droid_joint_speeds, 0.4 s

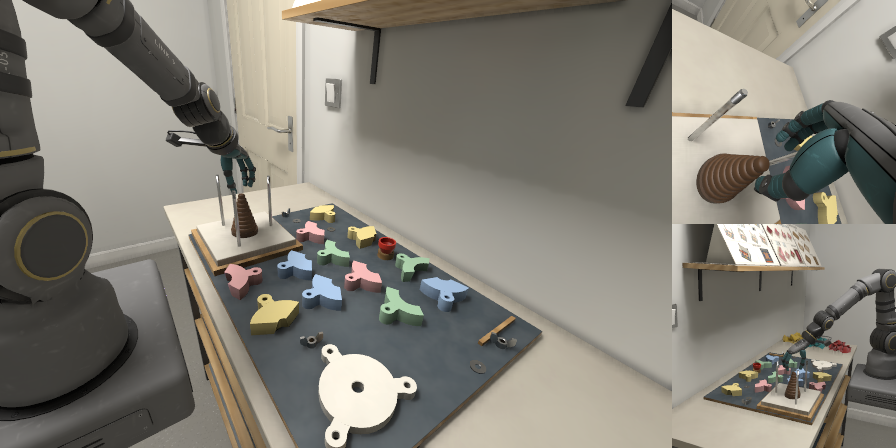R joints -48 4 -5 123 -20 15 20, 378 293 164, 7 -3 -100, 77 64 3, 42, tips 13 12 105, 18 67 106, 3 66 105. Torso joints 570. Base. Camera 169 -379 409, 53 72 -45, 82 -57 5

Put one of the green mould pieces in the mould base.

[0.02, -0.07, 0.02, -0.05, 0.09, 0.12, -0.10, 0.43, 0.000, 0.002, 0.000, 0.000, 0.000, 0.000, 0.000, 0.000, 0.000, 0.000, 0.000, 0.000, 0.000]
